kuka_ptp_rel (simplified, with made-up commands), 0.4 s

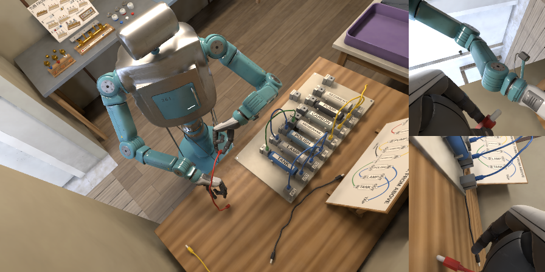R joints 42 12 -57 82 20 -35 -19, 569 42 76, 60 4 -80, 30 92 27, 18, tips 15 24 124, 15 70 125, 7 43 74. L joints 39 39 -18 121 90 -71 -93, 463 115 309, 72 -45 -53, 53 85 0, 2, tips 16 -35 124, 15 -60 126, 7 -45 62. Torso joints 359. Base. Camera 859 110 1147, -50 -4 -87, 27 94 -20

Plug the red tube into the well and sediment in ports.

R: PTP_REL {A1 3.60, A2 -6.00, A3 -2.01, A4 -17.45, A5 2.96, A6 10.68, A7 -2.38}
R: GRIP(17.4)
L: GRIP(0.0)
